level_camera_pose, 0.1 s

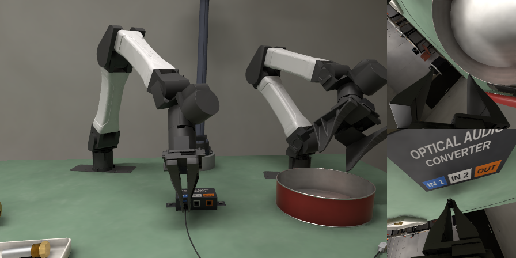R -17 259 588, 5 82 -57, 100 -5 1, 9. L 304 177 651, -31 55 -78, 81 57 8, 75. Camera 1094, 0 17 99, 100 1 0
R496565397505582443600495501009 L576544413469555422581557508075

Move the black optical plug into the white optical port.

R496565398505582444600496502000
